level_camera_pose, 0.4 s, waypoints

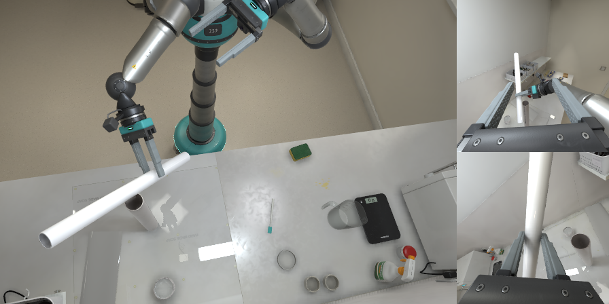R -104 771 245, 36 51 -78, -79 61 3, 33. L 16 525 457, -74 18 -65, -67 -9 74, 80. Camera 1392, 11 92 37, 99 -11 0
R474693311536551422421561503033 L504631364426518435433491574080

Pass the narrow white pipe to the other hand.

R467688315536528411411539476000 L491625356433511426426494567080
